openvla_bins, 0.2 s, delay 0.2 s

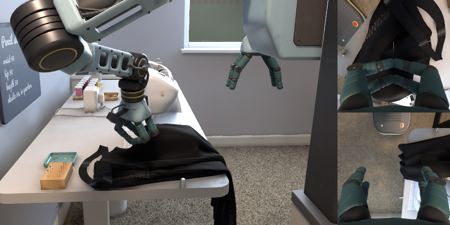R 236 -81 966, -1 96 27, -100 1 -8, 112, tips 19 -66 131, 19 66 131, -19 66 131, -19 -66 131. L -87 82 947, 2 89 46, -80 -26 54, 0, tips 19 4 109, 19 -6 109, -19 -5 110, -19 5 109. Camera 425, 1 -96 -27

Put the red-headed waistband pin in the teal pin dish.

128 128 128 128 128 128 255 128 128 128 128 128 128 128 128 128 128 128 128 93 127 140 133 106 115 0 128 128 128 128 128 128 128 128 128 128 128 128
